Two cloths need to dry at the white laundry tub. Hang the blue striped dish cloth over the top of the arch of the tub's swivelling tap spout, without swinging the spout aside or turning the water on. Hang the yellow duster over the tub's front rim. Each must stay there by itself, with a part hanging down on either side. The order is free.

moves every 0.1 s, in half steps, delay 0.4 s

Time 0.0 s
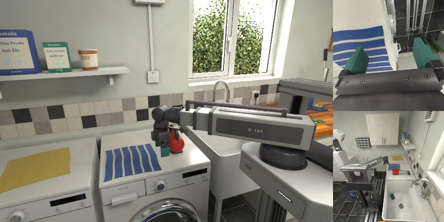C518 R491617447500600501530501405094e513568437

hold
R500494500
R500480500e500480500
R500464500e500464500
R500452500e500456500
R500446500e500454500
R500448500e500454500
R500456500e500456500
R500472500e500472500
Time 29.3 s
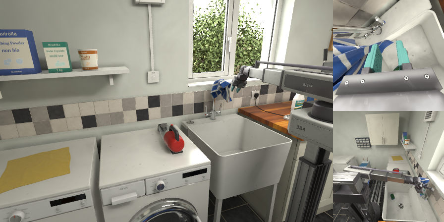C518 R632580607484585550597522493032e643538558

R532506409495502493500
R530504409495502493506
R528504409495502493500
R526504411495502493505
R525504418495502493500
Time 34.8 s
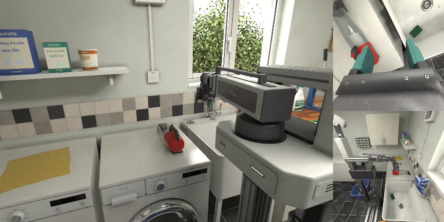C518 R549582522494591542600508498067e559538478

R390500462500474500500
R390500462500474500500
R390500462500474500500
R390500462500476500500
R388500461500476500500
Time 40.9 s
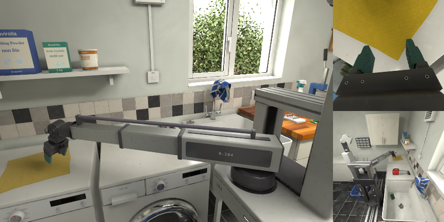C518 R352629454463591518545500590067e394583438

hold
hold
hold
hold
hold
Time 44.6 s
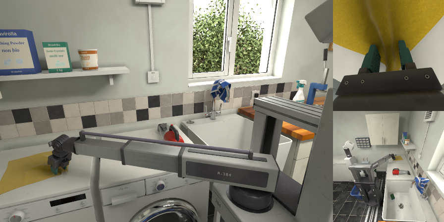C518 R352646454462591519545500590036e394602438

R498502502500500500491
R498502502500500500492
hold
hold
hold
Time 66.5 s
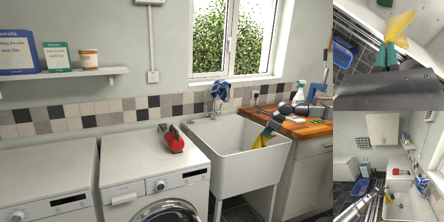C518 R644626498460591514548508587002e687582484

R514500451498488500500
R508500473
R503500490
hold
hold
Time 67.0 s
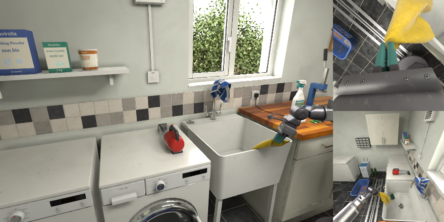C518 R650626478459591508537508592002e695582470

hold
hold
hold
hold
R500502500
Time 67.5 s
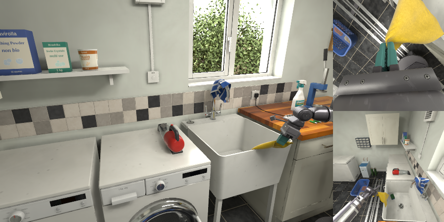C518 R652626474459591507535509593002e696582467

R500508500e500508500
R500518500e500518500
R500530500e500530500
R500540500e500540500
R500550500e498544500
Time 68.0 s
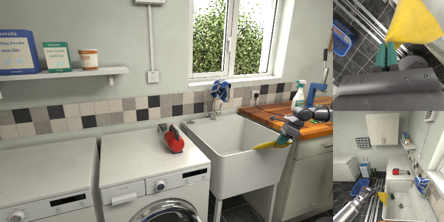C518 R652626474459591507535509593002e696582467

R500558500e494546501
R500558500e496546499
R500558500e498546500
R500556500e500546500
R500554500e500546500
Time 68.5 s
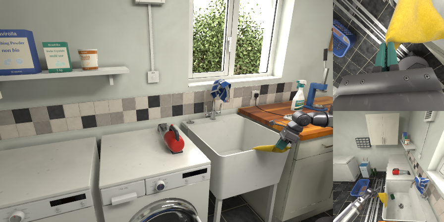C518 R652634474459591507535509593002e696590467

R500556500e500546500
R500556500e500546500
R500554500e500544500
R500556500e500544500
R500556500e498544500
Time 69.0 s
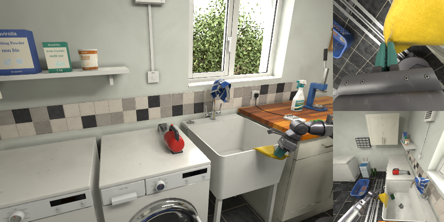C518 R651647475460591507535509593002e696602467

R500556500e500544500
R500554500e500546500
R500556500e500546500
R500556500e500546500
R500552500e502546498
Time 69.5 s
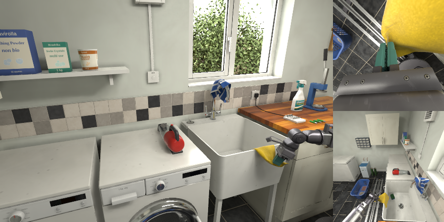C518 R651659475460591507535508593002e695615468

R500542500e506546499
R500528498e506532499
R500514500e502514498
R500502500
hold
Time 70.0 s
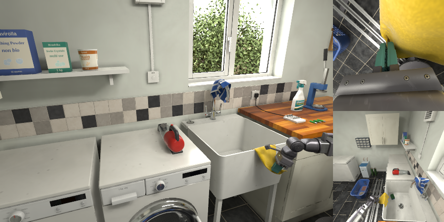C518 R651672475460591507535509593002e696627468

hold
hold
hold
hold
hold
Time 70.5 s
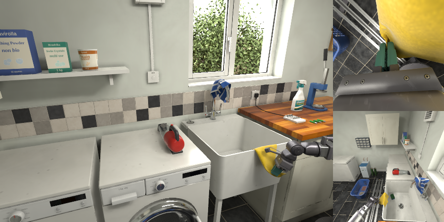C518 R651676474459591507535509593002e696632467

hold
R500500500500500500530
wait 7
R501500492500498500507
R502500472500494500500
R502500450500490500519
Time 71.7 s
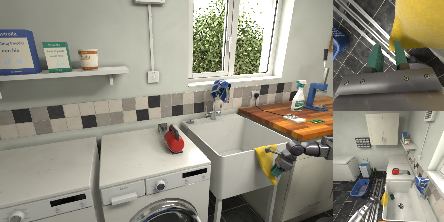C518 R651676474459591507535509593031e696632467

R505500430500484500500
R506500418500480500532
R507500410500480500500
R506500408500480500525
R505500416498480500500
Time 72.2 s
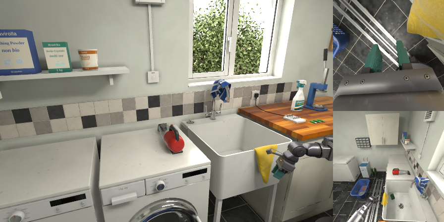C518 R652676469458591505531509595032e697632464

R505500428498482500513
R505500444498486500500
R503500460498492500500
R501500480500496500500
hold
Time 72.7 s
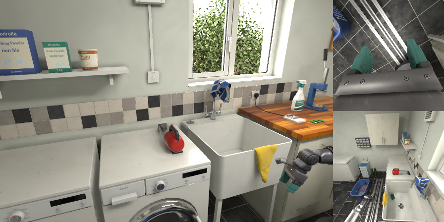C518 R653676447458591498514508599074e699632449

hold
hold
hold
hold
hold
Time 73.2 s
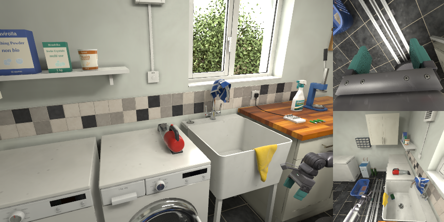C518 R654676438458591495507508599080e699632443

hold
hold
hold
hold
hold
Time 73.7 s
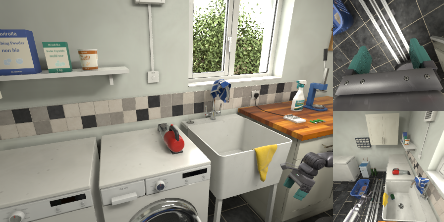C518 R654676438458591495507508599080e699632443

hold
hold
hold
hold
hold
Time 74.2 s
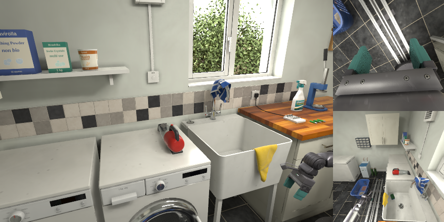C518 R654676438458591495507508599080e699632443

hold
hold
hold
hold
hold
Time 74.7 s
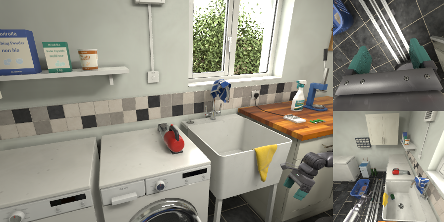C518 R654676438458591495507508599080e699632443

done
